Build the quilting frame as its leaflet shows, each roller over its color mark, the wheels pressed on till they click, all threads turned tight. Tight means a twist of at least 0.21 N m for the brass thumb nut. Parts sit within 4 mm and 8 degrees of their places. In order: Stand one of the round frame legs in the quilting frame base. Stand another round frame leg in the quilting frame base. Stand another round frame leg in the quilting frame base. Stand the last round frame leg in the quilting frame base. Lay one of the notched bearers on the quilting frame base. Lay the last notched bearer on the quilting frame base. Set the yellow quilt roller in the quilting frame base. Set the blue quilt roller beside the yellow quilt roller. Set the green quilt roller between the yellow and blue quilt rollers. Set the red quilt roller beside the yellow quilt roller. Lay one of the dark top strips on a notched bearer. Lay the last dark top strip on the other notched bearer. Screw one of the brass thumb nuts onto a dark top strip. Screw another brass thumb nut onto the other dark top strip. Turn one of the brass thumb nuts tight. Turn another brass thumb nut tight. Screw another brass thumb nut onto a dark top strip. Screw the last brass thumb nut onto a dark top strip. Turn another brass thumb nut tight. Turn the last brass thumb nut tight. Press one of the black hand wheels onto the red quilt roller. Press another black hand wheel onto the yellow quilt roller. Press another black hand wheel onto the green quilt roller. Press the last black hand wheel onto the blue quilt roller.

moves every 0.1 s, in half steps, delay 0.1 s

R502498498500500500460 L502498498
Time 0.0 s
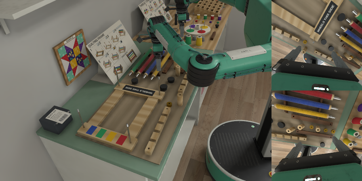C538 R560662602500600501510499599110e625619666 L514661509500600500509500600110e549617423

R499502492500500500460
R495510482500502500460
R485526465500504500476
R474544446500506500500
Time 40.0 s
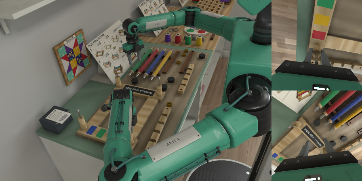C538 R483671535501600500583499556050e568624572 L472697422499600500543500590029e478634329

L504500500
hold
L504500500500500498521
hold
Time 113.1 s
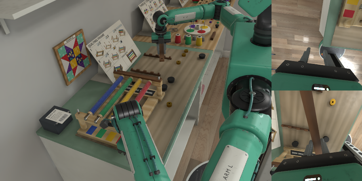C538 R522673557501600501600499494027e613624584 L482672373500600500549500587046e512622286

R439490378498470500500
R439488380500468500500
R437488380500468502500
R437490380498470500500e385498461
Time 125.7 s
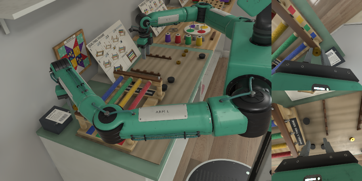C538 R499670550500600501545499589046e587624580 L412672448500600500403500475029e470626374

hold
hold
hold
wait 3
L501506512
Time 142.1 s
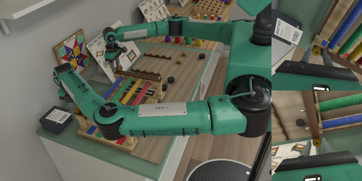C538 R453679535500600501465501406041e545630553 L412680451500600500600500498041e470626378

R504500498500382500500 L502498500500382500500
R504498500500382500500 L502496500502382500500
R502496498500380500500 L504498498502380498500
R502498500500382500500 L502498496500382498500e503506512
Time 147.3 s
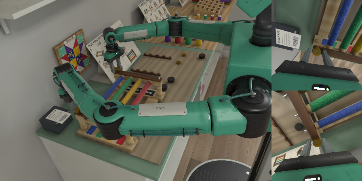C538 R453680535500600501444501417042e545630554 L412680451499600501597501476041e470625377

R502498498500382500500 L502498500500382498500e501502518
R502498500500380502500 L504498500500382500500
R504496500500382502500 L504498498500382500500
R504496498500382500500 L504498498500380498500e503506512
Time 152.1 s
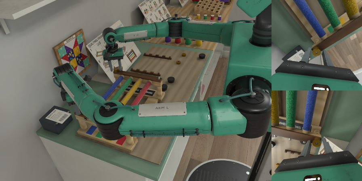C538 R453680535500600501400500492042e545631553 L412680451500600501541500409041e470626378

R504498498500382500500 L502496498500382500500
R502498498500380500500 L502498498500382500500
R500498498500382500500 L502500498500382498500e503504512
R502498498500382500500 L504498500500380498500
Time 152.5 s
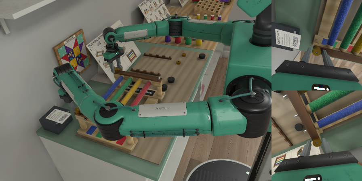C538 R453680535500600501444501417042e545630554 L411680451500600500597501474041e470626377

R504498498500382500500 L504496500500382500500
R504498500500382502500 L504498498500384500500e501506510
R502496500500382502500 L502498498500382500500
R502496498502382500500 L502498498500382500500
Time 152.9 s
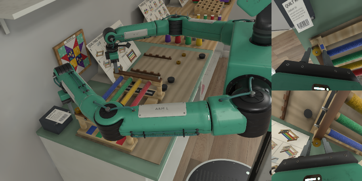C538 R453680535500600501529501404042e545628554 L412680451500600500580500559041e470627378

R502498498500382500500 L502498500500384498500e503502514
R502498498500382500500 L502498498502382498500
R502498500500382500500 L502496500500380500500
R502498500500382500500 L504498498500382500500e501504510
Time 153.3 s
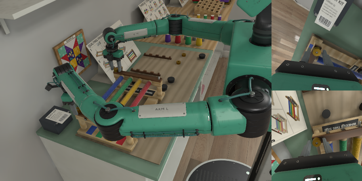C538 R453680535500600501593500462042e545627554 L411680451500600500504500600041e470627378

R502498500500382500500 L504498500500382500500
R502498498500382500500 L502498498500382500500
R502498498500382500500 L504498498500384500500e501506512
R502498498500382500500 L502498498500384500500
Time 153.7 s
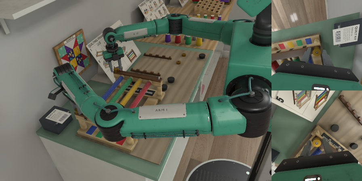C538 R453680535500600501588500548042e545626554 L412680451500600500425500567041e470629378

R504496500500382500500 L502498500502382500500e501504510
R504496500500384500500 L504498500502382500500
R502498500502390502500 L502496498500390500500
R502498498502432502500 L502498498500432500500
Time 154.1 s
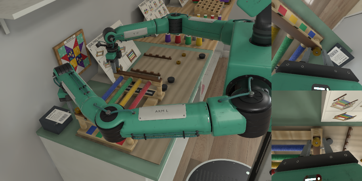C538 R453680535500600501518499598042e545626554 L412680452500600500401500484041e470630378

R502498498500476500500
hold
L504498498500500500500
hold
hold
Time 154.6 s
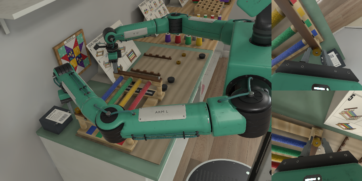C538 R453680535500600501497499600042e545625554 L412680451500600500406500465041e470631378

R502498500500550500460 L502498500500550500460e501494512
R502498500500600500500 L502498500500600500500
R502498498500616500500 L502498498500616502500
R502498498500618500500 L502498498500618502500e500492506
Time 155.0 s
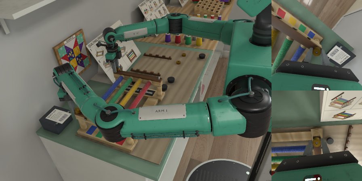C538 R453680535500600501544499590029e545626554 L412680451500600500401500512029e470630378

R502498498500618500500 L504498498500618500500
R502498500500618500500 L504498498500618500500
R504498500500618500500 L504498498500618502500
R504498500500620500500 L504498498500618502500e499492508
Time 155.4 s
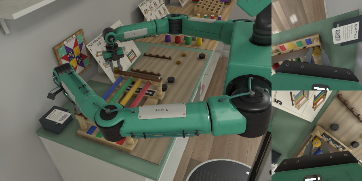C538 R453680535500600501597500523029e545626554 L411680451500600500447500585029e470629378

R502498500500618500500 L504498498500618500500
R502498498500618500500 L504498498500618500500
R502498498500620502500 L504498498500620502500
R502498498500620502500 L504498498500620502500e499496510
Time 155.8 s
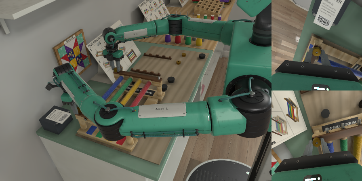C538 R453680535500600501579500438029e545627554 L411680452500600500532500595029e470627378

R502498500500616502500 L504498498500616500500
R502498500500618502500 L504498498500618500500
R502498500500618500500 L504498498500618500500e501498512
R502498500500616500500 L504498498500616502500
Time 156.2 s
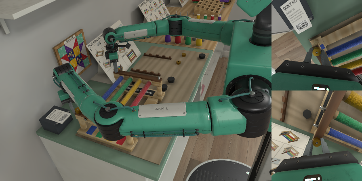C538 R453680535500600501502501400029e545628554 L411681452500600501594500535029e470627378

R502498500500620500500 L504498498500620502500
R502498500500618502500 L504498498500618502500e501496508
R502498500500618502500 L502498498500618502500
R502498500500618500500 L502498498500618502500
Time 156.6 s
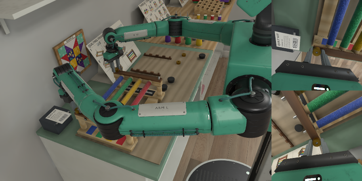C538 R453680535500600501423501436029e545630554 L412681452500600501586500449029e470626378

R502500500500618500500 L502498498500618502500e501496510
R502500500500618500500 L502498498500618502500
R504500500500620500500 L502498498500618502500
R504500500500618502500 L502498498502618502500
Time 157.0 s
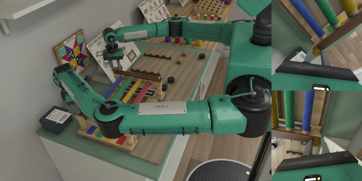C538 R453680535500600501402500520029e545631553 L412681452501600500514500401029e470625378

R504500500500618502500 L502498498502618502500e500496504
R504500500500608500500 L502498498502608502500
R504500500500568500500 L502498498502568502500
R504500500500524500500 L502498498500524500500
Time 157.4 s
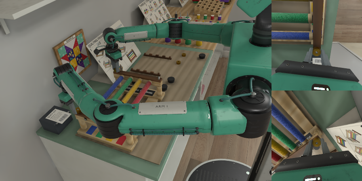C538 R453680535500600501447499585029e545633553 L412681451500600500437500422029e470624378

L502498498500504500500
hold
R504500500500492500512 L502498498500492500512
R504500500500450500500 L502498498500450500500
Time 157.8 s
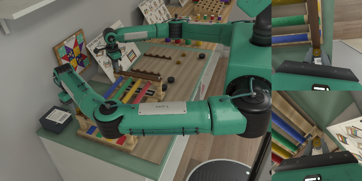C538 R453680535500600501451499587029e545633553 L412681451500600500434500425031e470625378

R502498498500404500500 L504498500500406500500
R502496498500386500500 L504498500500386500500e501500512
R502498498500384500500 L504498500500382500500
R502498500500382500500 L502498498500382500500
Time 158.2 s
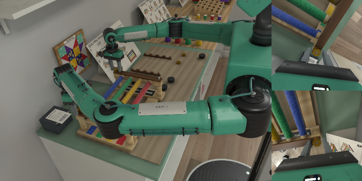C538 R453680535500600501407500536041e545632553 L412681451500600500497500400041e470625378

R502496498500380500500 L502500498500382500500
R502496498500380502500 L502498500500382500500e503502510
R502498498500382502500 L504496500500380500500
R504498500502384500500 L504496498500382500500
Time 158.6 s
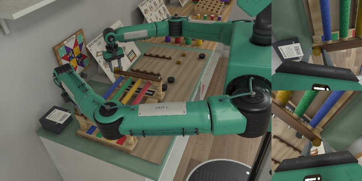C538 R453680535500600500414500450041e545630554 L411681452500600500576500435041e470626378

R502498498502382500500 L502498498500382500500e503504510
R502498498500382500500 L502498498502382500500
R502496498500382500500 L502498500502382500500
R502496500500382500500 L504498498500382498500e503502510
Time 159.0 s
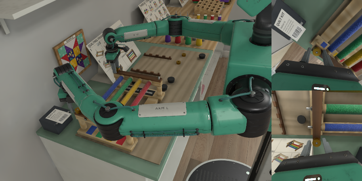C538 R453680535500600501485501401041e545629554 L411681451499600501598501519041e470626378

R502498500500382500500 L504498498500382498500
R502498500500380500500 L502498498500380500500
R502498498500382500500 L502500500500382500500e503508512
R502498498500382500500 L502498500500384500500
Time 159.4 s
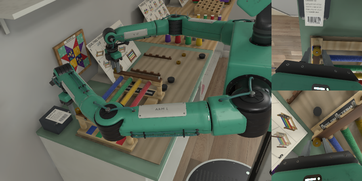C538 R453680535500600501567501426041e545628554 L412681451499600500547500588041e470627378

R504498498500382500500 L502496498502382500500e501502508
R504498500500382500500 L504498498502380498500
R502498500500384500500 L504498498500382498500
R502498500500382500500 L504498500500384500500e501504512
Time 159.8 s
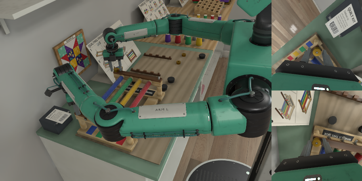C538 R453680535500600501600500506041e545627554 L412681451500600500461500592041e470628378

R502498498500382500500 L502496500500382500500
R502496498500382500500 L502496498500382500500
R502496498500382500500 L502498498500382500500e503506510
R502498500500380500500 L502500500500382500500
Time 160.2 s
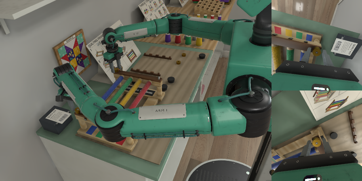C538 R453680535500600501558499581041e545626554 L412681451500600500404500528041e470629378

R502498500500388500500 L502498500500388500500
R502498500502432500500 L504498500500432500500
L504498498500476500500
hold
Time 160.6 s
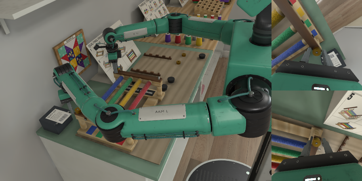C538 R453680535500600501498499600041e545625554 L412681452500600500406500465041e470631379

hold
R502498498498548502460 L502498500500548500460e503492508
R502498498498594502500 L502498500500596502500
R504498500500610500500 L502498498500612502500
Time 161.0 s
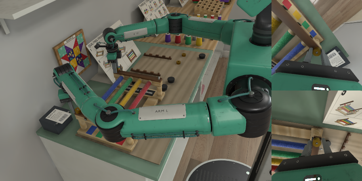C538 R453680535500600501522499598030e545625554 L412681451500600500401500488029e470630379

R504498498500614500500 L502498498500614500500e501492510
R504498498500614500500 L504498498500612500500
R504498498498614500500 L504498498500614500500
R504498498498612500500 L504498498500614502500
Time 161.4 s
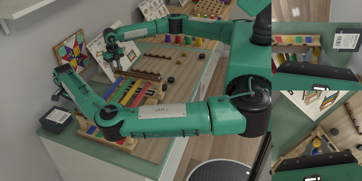C538 R453680535500600501588500548029e545626554 L411681451500600500426500567029e470628378

R504498498498614500500 L504498498500614502500e500496506
R504498498498614500500 L504498498500612500500
R502498498500614500500 L504498498500614500500
R502498498500612500500 L504498498500614500500e501494510
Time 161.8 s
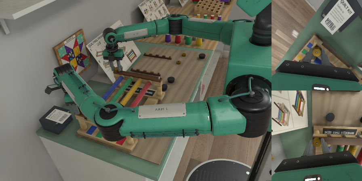C538 R453680535500600501594500465029e545627554 L411681452500600500502500600029e470628378

R502498498500612500500 L504498498500612500500
R502498498500612500500 L504498498500612500500
R502498498500614500500 L504498498500614500500
R502498498500614500500 L504498498500614500500e503496508
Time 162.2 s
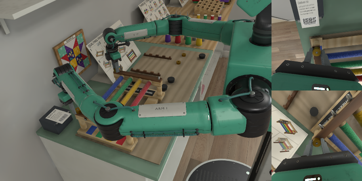C538 R453680535500600501535501406029e545628554 L411681452500600500577500564029e470627378

R502498500500612502500 L504498498500612502500
R502498500500614502500 L504498498500614502500
R502498500500614500500 L504498498500614500500
R502498500500614500500 L504498498500614502500e499496510
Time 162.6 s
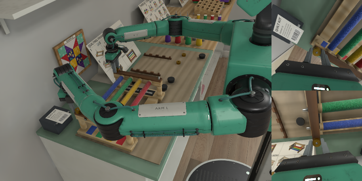C538 R453680535500600501453501412029e545629554 L412681452500600501599500484029e470627378

R502498500500614502500 L502498498500614502500
R504498498500614500500 L502498498500614502500
R504498498498614500500 L504498498500614502500
R502498500500616500500 L504498498500614502500e501498508
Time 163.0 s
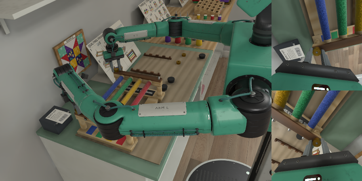C538 R453680534500600501403500477030e545631553 L411681451500600500553500415030e470626378

R502500500500616500500 L504498498500616502500
R502498498500614502500 L504498498502614502500
R502498498500606500500 L502498498502606500500e501498510
R502498498500568500500 L502498498500568500500
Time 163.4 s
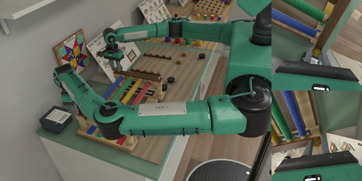C538 R453680535500600501419500558030e545632553 L412681451500600500472500404029e470626378

L502498498502526502500
R504498500
L502498498500502500500
R504498500500502500500
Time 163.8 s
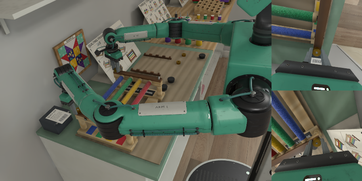C538 R453680535500600501431499572029e545633553 L412681452499600501453500412029e470625377

hold
L502498498500506500500
L502498498500526500500
L502498498500544500500
L504498498500536500500
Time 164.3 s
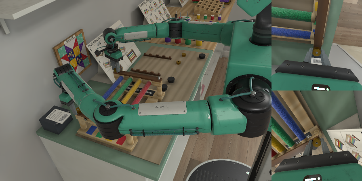C538 R453680535500600501431499573029e545633553 L411681452500600500447500415029e470625378

hold
hold
R504498500500502500515 L502498498500500500515
hold
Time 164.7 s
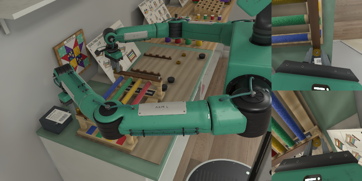C538 R453680535500600501431499573029e545633553 L412681452500600500435500424029e470625378

hold
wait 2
R502498498
L504496500
hold
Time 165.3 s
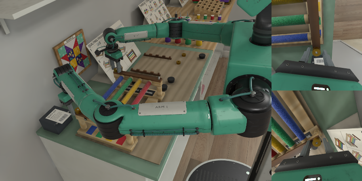C538 R453680535500600501432500573044e545633553 L411681451500600500435500424044e470625378

hold
L502498498500456500497
L502498498500410500500e501498510
L504498498500394500500
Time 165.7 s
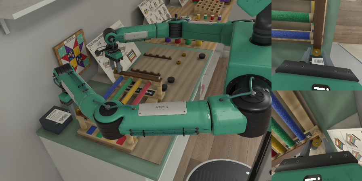C538 R453680535500600501432500573044e545633553 L412681451500600500453500412041e470625378

L502496498500390500500
L502498498500390500500
L502498500500392500500e501500514
L504498500500392498500
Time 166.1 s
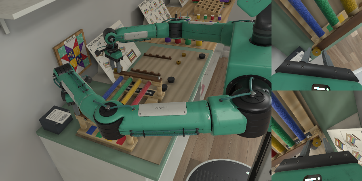C538 R453680535500600501432500573044e545633553 L411681451500600500533500406041e470626378

L504496498500392500500
L504498498500390500500
L502498498500406500460
L502498498500484500500e501500512
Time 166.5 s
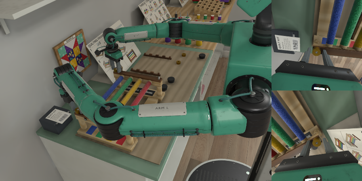C538 R453680535500600501432500573044e545633553 L412681451500600500591500459041e470626378

L502498500500566500500
L504498500500606500500
L504498500500614502500e501496508
L502498498500614502500
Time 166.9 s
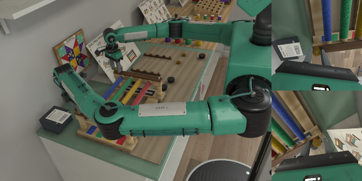C538 R453680535500600501432500573044e545633553 L412681452500600500563500423029e470626378

L502498498500614502500
L504498498502616500500
L504498498502606500500e500496506
L502498498502566502500
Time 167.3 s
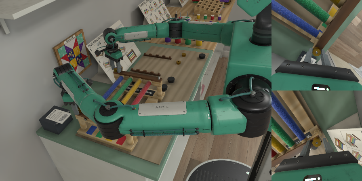C538 R453680535500600501432500573044e545633553 L412681452500600500485500401030e470626378

L502498498502526502500
hold
hold
L502498498500502500515
hold
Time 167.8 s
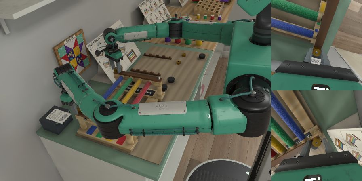C538 R453680535500600501432500573044e545633553 L412681451499600500466500406028e470625377

hold
hold
hold
hold
R504480500
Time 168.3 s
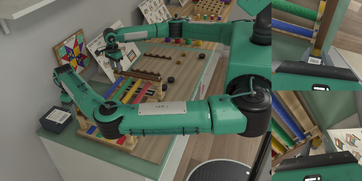C538 R453680535500600501432500573044e545633553 L411681451500600500465500406043e470625377

R510462505500498500504
R540456525500494500500
R574460549500490500500
R598478569500484500500
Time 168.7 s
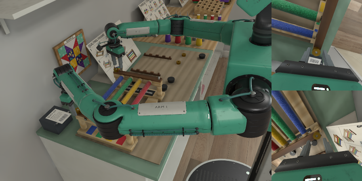C538 R459673538500600501430499571044e548630556 L411681451500600500465500406043e470625377

R608500576500478500500
R612516578500476500500
R610520574500478500500
R610520574500478498500
